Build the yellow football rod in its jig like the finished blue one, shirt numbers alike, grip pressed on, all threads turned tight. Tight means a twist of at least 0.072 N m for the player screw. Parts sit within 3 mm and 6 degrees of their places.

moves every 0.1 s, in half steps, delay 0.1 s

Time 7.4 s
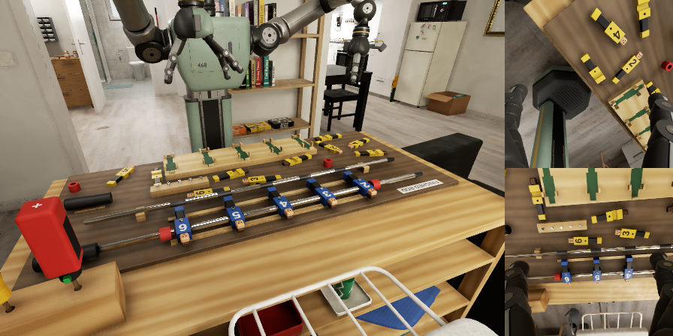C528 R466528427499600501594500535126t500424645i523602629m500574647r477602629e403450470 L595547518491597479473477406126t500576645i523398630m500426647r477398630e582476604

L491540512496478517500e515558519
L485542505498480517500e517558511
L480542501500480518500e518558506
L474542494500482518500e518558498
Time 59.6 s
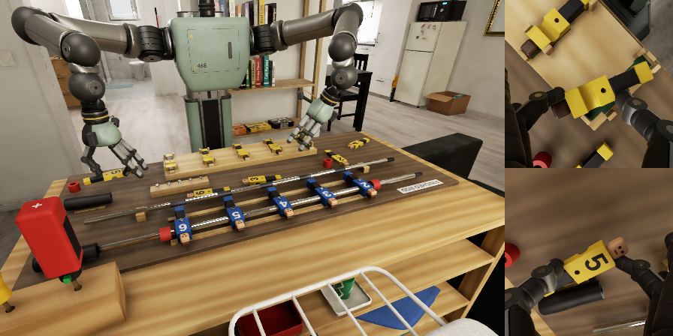C528 R400589414499600500600501504053t500464644i523583643m500535646r477584643e349498461 L545586473457588518539500592053t500537645i523413641m500467646r477420644e587497531

R502510481500520500500 L512512526500466502500
R500512490 L505514515500484500500
R498510498498502498500 L502508508
R498504500
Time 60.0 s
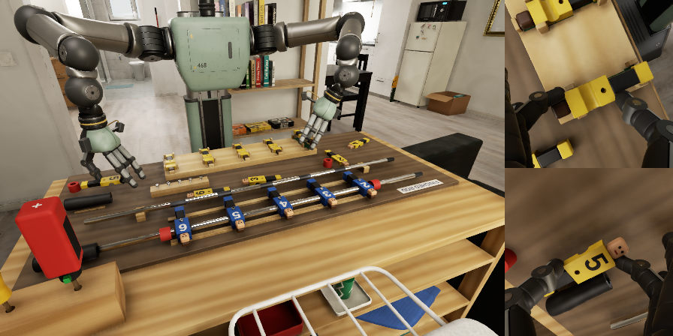C528 R401591409499600501599501487053t500464644i523581644m500535646r477584643e352498458 L548588479453588506513500599053t500537645i523413641m500467646r477422645e594502545

L498500502
R500496502500498500500
hold
R500498502
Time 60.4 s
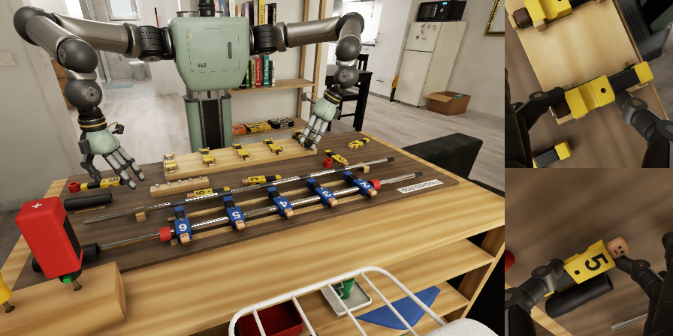C528 R401592409500600500599500487053t500464644i523581644m500535646r477584643e351498458 L548589479453588506512500599053t500537645i523413641m500467646r477422645e594502546

hold
hold
R498498502 L498498500
R497498503
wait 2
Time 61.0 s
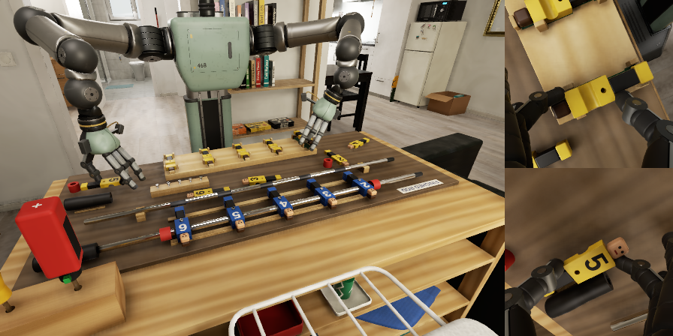C528 R401592409500600500599500487053t500464644i523581644m500535646r477584643e351498458 L548589479453588506512500599053t500537645i523413641m500467646r477422645e594502545

hold
R501504504t500508499i500499500m500487498 L500500502499500504500t500491499m500512498
R501508506498500500500t500507499m500489498 L500504500500500508500t500492499m500511498
R499516506i500498500m500490499 L500510500499500506500t500493499m500509498
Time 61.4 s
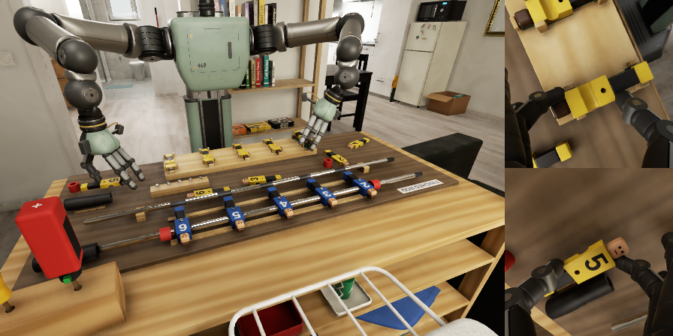C528 R401593409500600500599500487053t500464645i523580644m500535646r477584643e351499458 L548589479451587506512501599053t500537645i523413641m500467646r477422645e594503546

R498522502t500506499m500491499 L500514502t500494499r500500499
R498524502i500501500r500506496 L500514502i500499499m500508499r500498499
R500522502t500505500i500503499m500492499r500507496 L500512502t500495499i500498499r500497498
R500514502i500503499r500507495 L498508502r500496498
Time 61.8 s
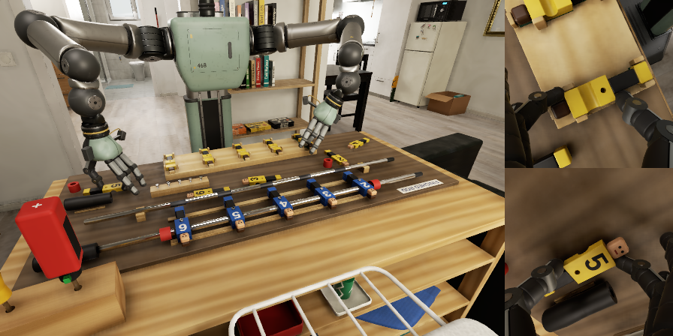C528 R401598410500600499599500487054t500464645i523580644m500535646r477584643e351501458 L548592479450586506513501599053t500538645i523413641m500466646r477421645e595504545

R500508502i500503499r500506496 L498506502m500507499r500496498
Ri500503498 Li500497498r500496498
R498502502t500505499i500503498m500493499r500499500
Rr500500499 Lt500496500i500497498r500497499
Ri500502499r500500499
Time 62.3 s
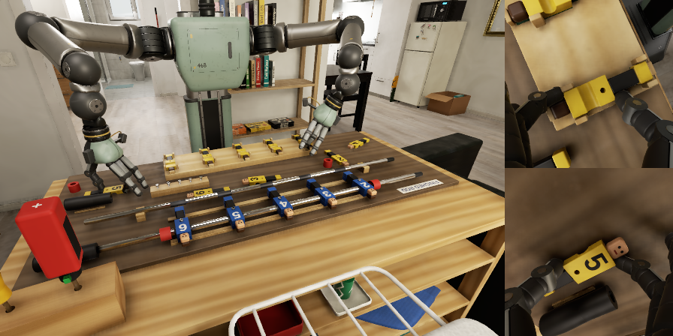C528 R401599409500600499599500487054t500464645i523584642m500535646r477591639e351501458 L548593479450586505512501599054t500537645i523409639m500466646r477417642e595505545

R500498502r500497502 Lr500498499
Li500499499
hold
R498498502
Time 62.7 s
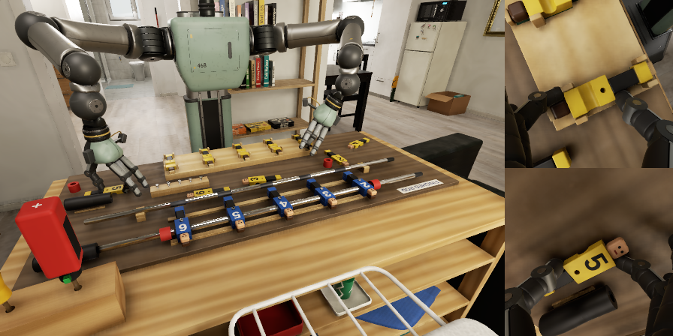C528 R401599409500600499599500487054t500464645i523586641m500535646r477588640e352501458 L548593479450586506512501599054t500538645i523408638m500466646r477414641e595505545

Rt500504500i500501500m500494500 Lm500506499
R498500502t500502500m500498500 Lt500499500i500498499m500503500
R498502502500498500500t500499500i500499500m500500499r500501500 L500500502500498500500t500501500i500498499m500499500
Ri500499500m500501500
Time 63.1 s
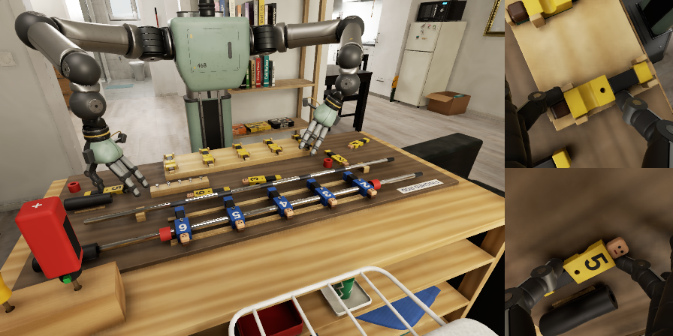C528 R401599409500600499599500487055t500463645i523587641m500536646r477586641e351501458 L548593479450586506512501599055t500538645i523409639m500465647r477414641e595505545

Rt500499500 Lt500501500m500499500
Rt500498500m500501500r500501499 Lt500502500
Rt500497500m500502500r500502498 Lt500503500m500498500
Rt500492500i500504498m500507500r500503498 Lt500508500i500496497m500493500r500496498
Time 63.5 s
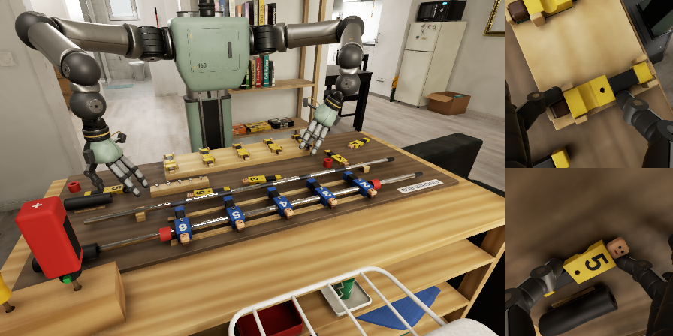C528 R401599409500600499599500488057t500462645i523586641m500537646r477587641e351502458 L548593479450586505512501599057t500539645i523410639m500464647r477414641e595505545

Rt500490500i500510494m500509501r500513490 L498498502t500512500i500494495m500490500r500490494
R498490502t500491500i500512492m500509501r500513491 L498488502t500513500i500495496r500488492
R500476502t500494500i500511492m500508501r500509493 L500472500t500507500i500490492r500491493
R500460502t500499500i500507494m500502500r500504497 L500458500t500501500i500490492r500495495
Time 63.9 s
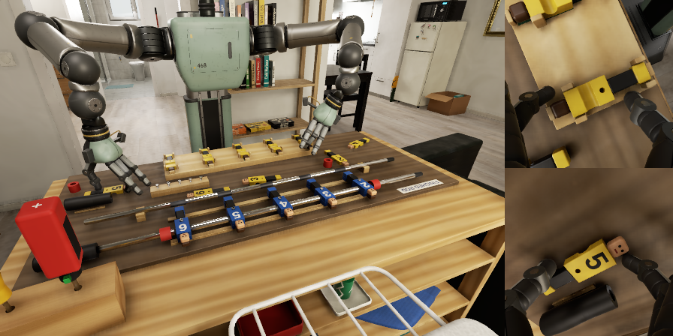C528 R401598409500600499599500488073t500454645i523596635m500545647r477595635e351501458 L548592479450586505512501599077t500550645i523408638m500455647r477403634e595505545

R499454504t500502500i500505496m500498500r500506495 L498454502t500498500r500496496
R498466502m500497500 L499468504t500497500
Ri500504497 L498486502i500498498r500493494
hold
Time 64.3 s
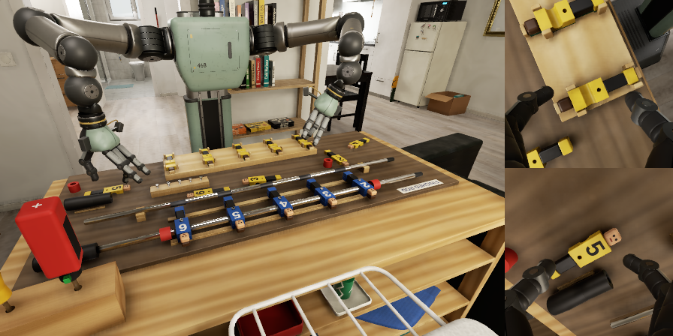C528 R401590410500600499599500488072t500454645i523601631m500544647r477601630e350499459 L548584479450586505512501599077t500549645i523399630m500454647r477402634e595502547

R500500502i500501499m500499500r500501499 Lr500496496
R500498502 L500500502500502500500m500501500
R503496497500490500500t500504500m500496500 L509498496497516497500t500497500m500505500
R508494490500478500500t500508500m500493500 L522496487497532495500t500493500m500508500
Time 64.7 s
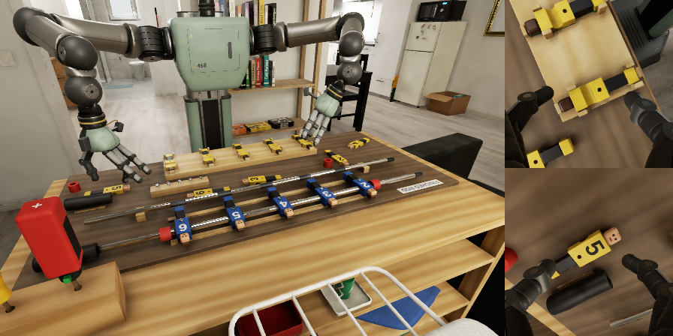C528 R401590409500600499599500489071t500455645i523603629m500543647r477602630e350499459 L548584479450587506514501599075t500548645i523400632m500455647r477398629e595502547

R516494480500460498500t500511500m500490500 L537496473496554491500t500490500m500510500e460460413
R522492472500444498500t500512500m500489500 L549498464493574487500t500490500m500511500e435442388
R523492466500436498500t500512500m500488500 L555496461491582486500t500489500m500512500e421436389
R527488465502430498500t500512500m500488500 L559494462487588487500t500489500m500512500e416442400
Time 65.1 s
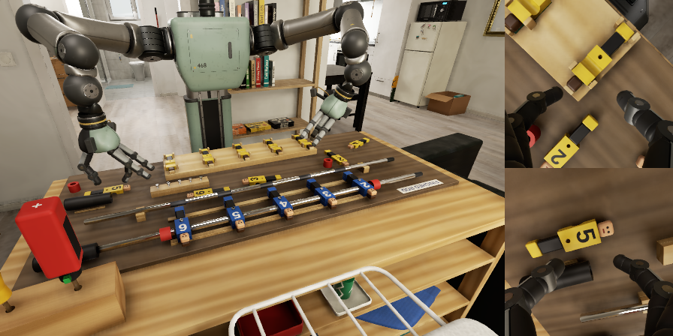C528 R405589404501600500598499522049t500466645i523602629m500533647r477601631e355497457 L558584472463590521555503584055t500539645i523400632m500466647r477398629e587494531

R527486467502428500500t500501500m500497500 L559494464485590489500t500488500m500512500e425460421
R527488467500428500500t500505499i500497503m500493498r500499500 L559496464484588491500t500488500m500505500e442480441
R531488464500428498500t500502500i500500499m500497500r500501499 L559496464482588494500t500495500m500505500e453484457
R529488465502428498500t500505500m500496500r500502498 L559496464483588498500t500495500e465488471
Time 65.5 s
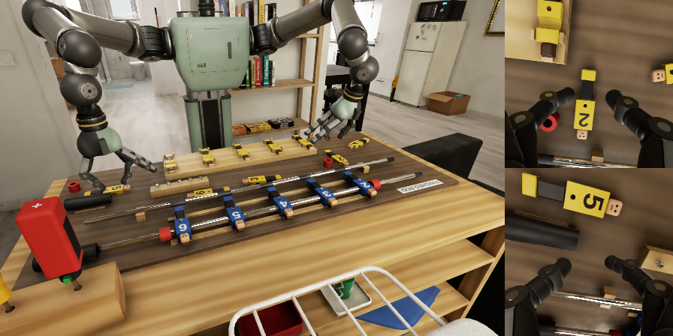C528 R410587396502600502572497569033t500472645i523602630m500524646r477599632e364494452 L571583464486595527594504533031t500526645i523400632m500477647r477398629e572485514

R529488467502428500500t500504500i500501499 L559496464482588500500t500497499i500498498m500506499r500501502e486502485
R529488467502428500500i500502498m500496499 L559498464482588504500t500499500i500497497m500501500r500499500e503516495
R529488465500428500500t500501500i500503497m500499500 L562498467483588508500t500498500i500496497e510522500
R529488465500428502500m500499500 L562496465486588509500e507528494
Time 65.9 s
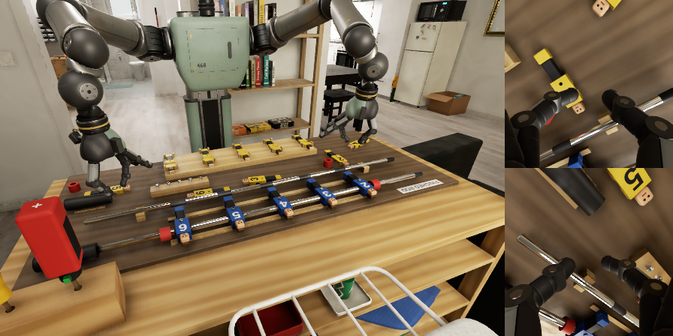C528 R417585388502600505527495596026t500476645i523599632m500520646r477599632e378491447 L584583455500598518594506467025t500523645i523400632m500481646r477397629e569484511

R526490470502434502500t500504499i500502498m500495499r500502498 L560496466488584511500t500499500i500498498e502532489
R524492472502440500500t500500501i500504497m500501500r500503497 L558498466489584513500e496536480
R519496477500450500500t500501500i500503498m500501500r500504496e565516489 L551502472491574512500e487540472
R514500482500460502500i500504496r500503498e554524492 L538504479494558510500e477542464
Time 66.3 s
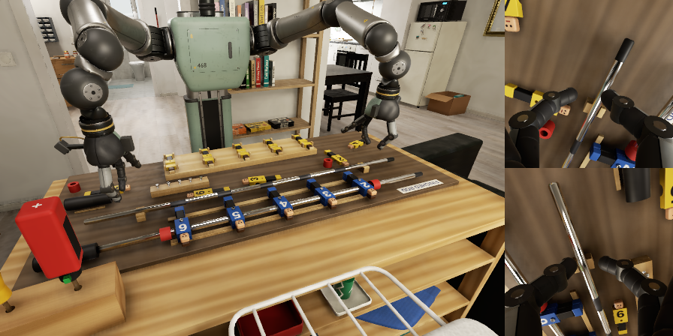C528 R422583381499600507480493598023t500478645i523600632m500519646r477599633e394490445 L598582448499600509557507418024t500522645i523398629m500480647r477398630e570490510

R508506490500476500500i500502498e539526493 L524508486497538505500e476540466
R503512497500490500500i500503497r500504497e525526494 L513512493498520502500e482536473
R500510502i500503497 L502510500
Ri500504497r500501499 L498502502
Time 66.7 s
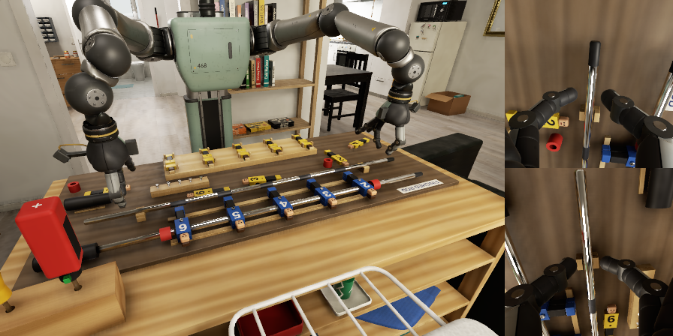C528 R424585378498600507465493593024t500478645i523600631m500520646r477602629e401494443 L603585444497600507535507407024t500522645i523398629m500480647r477398630e567497505

hold
Ri500502498r500501499
Rr500502498
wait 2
L497498507
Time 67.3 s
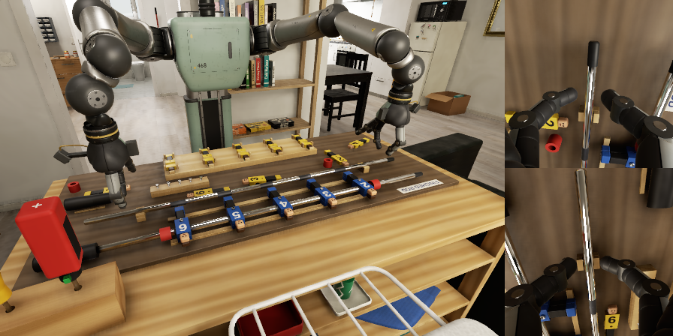C528 R424585378497600507465493593024t500478645i523602629m500520646r477601631e401494443 L603585444497600507535507407024t500522645i523398629m500480647r477398630e567497504

hold
hold
L497500505
hold
R498504502 L497504505
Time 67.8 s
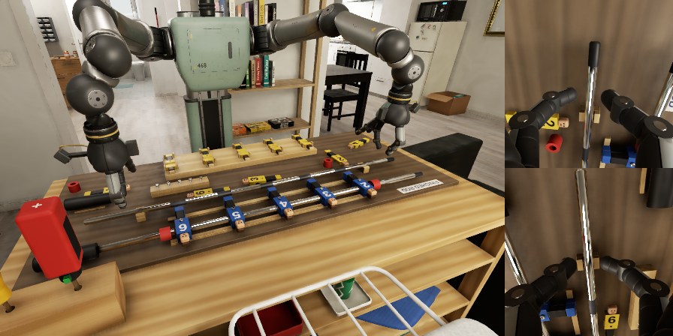C528 R424585378497600507465493593024t500478645i523602629m500520646r477601631e401494443 L603585444497600507535507407024t500522645i523398629m500480647r477398630e567497505

R497516503 L497516503
R497528505 L497528503
R499536504 L497534503
R498536502 L497536505
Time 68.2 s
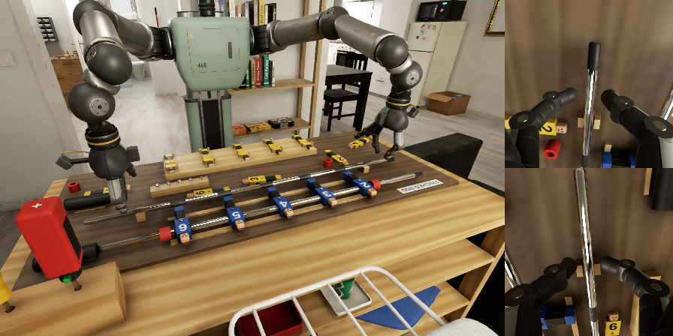C528 R424590378497600507465493593024t500478645i523602629m500520646r477601631e401496443 L603589444497600507535507407024t500522645i523398629m500480647r477398630e567499504

R497532503 L497532505
R499526504e505532495 L497524505
R499518504e507528496 L497516505e498526490
R497510503e507516496 L499510504e498524490
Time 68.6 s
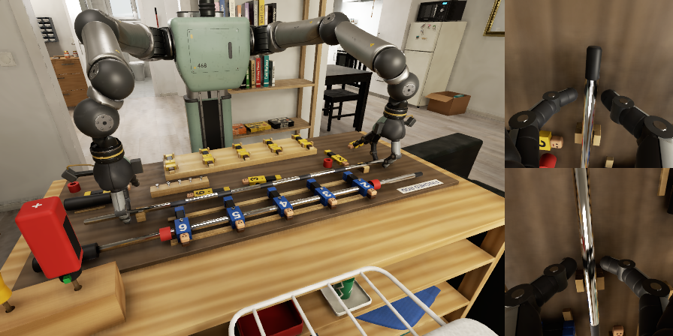C528 R424597378498600507465493593024t500478645i523602629m500520646r477601631e401502442 L603596444498600507535507407024t500522645i523398629m500480647r477398630e568503504

Re510510498 L499504504e491516490
R499500504 Le492508492
hold
hold
